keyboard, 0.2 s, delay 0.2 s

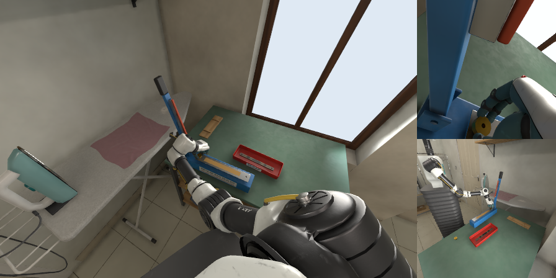R -51 695 540, 0 100 0, 63 0 78, 20, tips 15 29 125, 24 63 125, 6 64 125, -10 43 56, -22 42 51. Base. Head -33 46. Camera 793, 0 72 69, 100 0 0

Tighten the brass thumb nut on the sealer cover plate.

> q9 z6 thumb 0 -6 0 index 0 5 0 middle 0 5 0
